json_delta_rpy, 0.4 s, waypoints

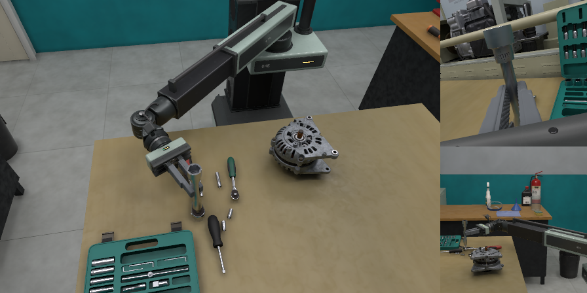R 827 -450 872, 89 46 -7, 46 -89 0, 14. Camera 1251 -470 1506, -65 12 -75, 17 98 1

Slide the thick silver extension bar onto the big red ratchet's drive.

{"arm": {"position": {"x": -0.6, "y": 1.0, "z": -1.1}, "rotation": {"roll": 0.1, "pitch": 0.5, "yaw": 1.0}, "grip": 0.00}}
